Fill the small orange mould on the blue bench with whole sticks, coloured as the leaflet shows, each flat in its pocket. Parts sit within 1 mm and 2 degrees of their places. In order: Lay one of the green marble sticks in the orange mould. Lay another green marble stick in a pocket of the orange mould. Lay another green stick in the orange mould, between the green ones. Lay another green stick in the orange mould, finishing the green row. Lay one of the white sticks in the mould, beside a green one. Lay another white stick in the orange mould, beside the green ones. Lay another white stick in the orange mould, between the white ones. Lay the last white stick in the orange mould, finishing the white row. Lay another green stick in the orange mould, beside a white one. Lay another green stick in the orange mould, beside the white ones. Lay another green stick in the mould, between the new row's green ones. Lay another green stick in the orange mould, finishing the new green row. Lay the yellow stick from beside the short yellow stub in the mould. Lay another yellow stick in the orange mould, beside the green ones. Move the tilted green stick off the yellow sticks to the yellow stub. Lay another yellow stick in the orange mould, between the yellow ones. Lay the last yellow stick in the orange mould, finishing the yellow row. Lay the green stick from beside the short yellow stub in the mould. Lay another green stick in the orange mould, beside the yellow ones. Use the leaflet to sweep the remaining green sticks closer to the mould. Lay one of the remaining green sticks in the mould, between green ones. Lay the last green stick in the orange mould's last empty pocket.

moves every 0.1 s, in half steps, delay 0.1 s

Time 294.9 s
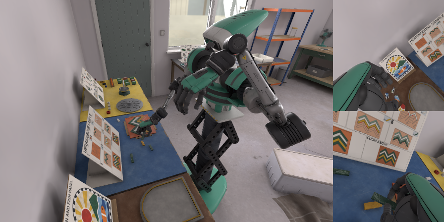C533 R469698471490598485402493516004t518533607i518558608m506545563r490542556l478542551e526643552 L524573365500600500597500526035t515478624i521429626m504428625r488427621l472426609e602586352

R514496629505528504500
R514500629505528504500
R513506619505524502500
R508514598505520502500
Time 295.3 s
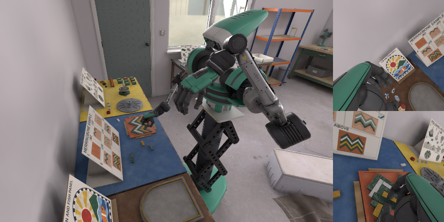C533 R472698497484598490407489535004t518533607i518558608m506545563r490542556l478542551e532637570 L524573365500600500597500526035t515478624i521429626m504428625r488427621l472426609e602586352

R505520568503514501500
R501528536503508501500
R501524513
R501514502
